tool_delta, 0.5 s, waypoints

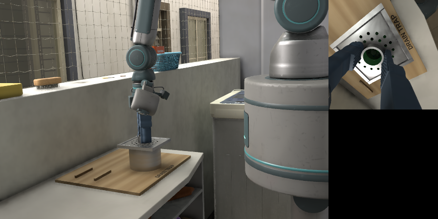R -69 278 1102, -1 100 0, 22 1 -98, 40. Camera 1232, -1 17 99, 100 4 0

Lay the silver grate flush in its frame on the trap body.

R499500499500500500515
